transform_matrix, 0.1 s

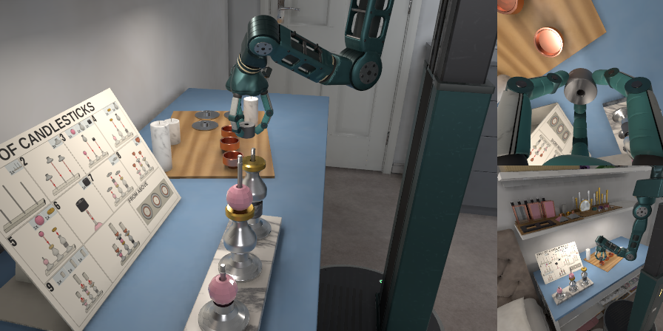R 348 108 908, 1 -1 -100, -66 75 -1, 35, tips 0 -25 152, 23 13 152, -23 13 152. Base. Camera 112 1040 1285, 21 -87 -45, -97 -24 1
matrix: -0.752 -0.659 0.008 0.348 -0.659 0.752 -0.008 0.108 -0.001 -0.012 -1.000 0.908; gripper: 0.035; thumb: 0.000 -0.025 0.152; index: 0.023 0.013 0.152; middle: -0.023 0.013 0.152
base: 0.000 0.000 0.000

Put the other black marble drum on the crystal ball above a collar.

matrix: -0.633 -0.774 0.007 0.345 -0.775 0.633 0.001 0.148 -0.005 -0.004 -1.000 0.928; gripper: 0.021; thumb: 0.000 -0.013 0.147; index: 0.007 0.004 0.145; middle: -0.008 0.005 0.146
